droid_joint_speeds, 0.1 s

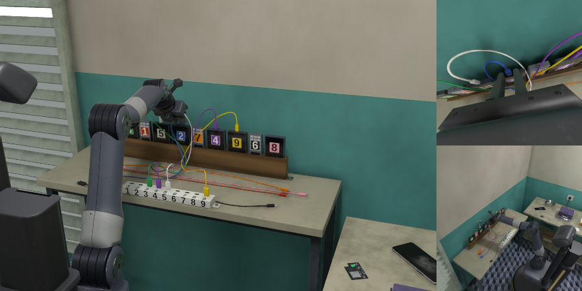R joints -6 30 57 -7 49 11, 708 48 1023, 71 -2 -70, -3 -100 0, 20. Torso joints 305. Base. Camera -868 -686 1639, 87 32 -38, 34 -94 -2

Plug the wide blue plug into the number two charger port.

[-0.03, -0.12, -0.05, -0.10, 0.19, 0.13, 0.58, 0.000, 0.000, 0.000, 0.00]
